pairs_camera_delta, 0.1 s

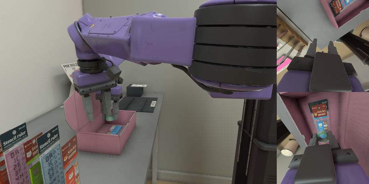R -112 97 752, 1 97 23, -98 -4 20, 36. L -109 59 518, 4 93 36, 83 -23 50, 40. Base. Camera 358, -1 -97 -23

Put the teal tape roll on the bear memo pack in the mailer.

R: position x=+0 y=+25 z=+6 rotation rx=+0.0 ry=+0.0 rz=+0.1 grip=-3 | L: position x=+0 y=+0 z=+0 rotation rx=-0.1 ry=+0.0 rz=+0.1 | base forward=+0 left=+0 turn_left=+0.0
